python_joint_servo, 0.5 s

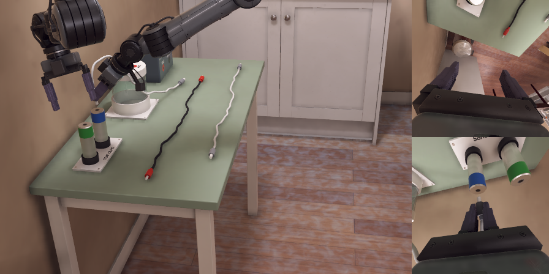R joints -16 14 -65 93 30 -29 2, 230 69 969, 55 39 -74, -57 82 0, 16. L joints -47 10 -13 128 17 -100 141, 78 218 1045, -36 0 -93, -59 -77 23, 94. Torso joints 742. Base. Camera -1232 821 1678, 69 -55 -48, -64 -76 -5
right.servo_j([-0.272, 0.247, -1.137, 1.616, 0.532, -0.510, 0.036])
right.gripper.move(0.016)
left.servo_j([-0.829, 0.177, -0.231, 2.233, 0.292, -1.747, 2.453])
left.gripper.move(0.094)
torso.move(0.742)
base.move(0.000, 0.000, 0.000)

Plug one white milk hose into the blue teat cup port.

right.servo_j([-0.257, 0.224, -1.123, 1.534, 0.490, -0.490, 0.066])
right.gripper.move(0.000)
left.servo_j([-0.829, 0.176, -0.230, 2.234, 0.292, -1.748, 2.452])
